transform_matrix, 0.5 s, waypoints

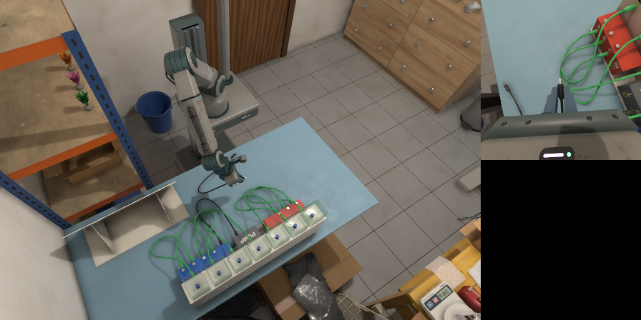R 504 -108 147, 11 47 -88, 97 -24 0, 11. Base. Camera 1020 -444 1266, -45 29 -84, 52 85 2
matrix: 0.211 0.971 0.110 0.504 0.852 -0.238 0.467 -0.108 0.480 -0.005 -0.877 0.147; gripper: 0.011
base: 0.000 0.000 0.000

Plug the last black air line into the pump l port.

matrix: 0.709 0.603 0.366 0.606 0.533 -0.798 0.283 -0.148 0.463 -0.006 -0.887 0.174; gripper: 0.000
